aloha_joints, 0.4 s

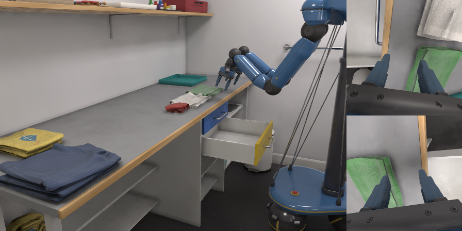R joints -9 23 106 -4 -109 -83, 601 -143 880, 36 0 -93, -93 -1 -36, 56. L joints -19 26 103 -7 -108 -74, 598 69 880, 36 1 -93, 93 1 36, 55. Torso joints 567. Base. Camera -27 1920 1273, 45 -85 -29, -89 -46 -2
[-0.327, 0.448, 1.793, -0.129, -1.892, -1.296, 0.59, -0.163, 0.410, 1.857, -0.062, -1.899, -1.452, 0.59, 0.567, 0.000, 0.000, 0.000]

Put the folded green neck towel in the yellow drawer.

[-0.274, 0.689, 1.283, -0.059, -1.774, -1.305, 0.59, -0.124, 0.645, 1.365, -0.025, -1.801, -1.468, 0.59, 0.567, 0.000, 0.000, 0.000]
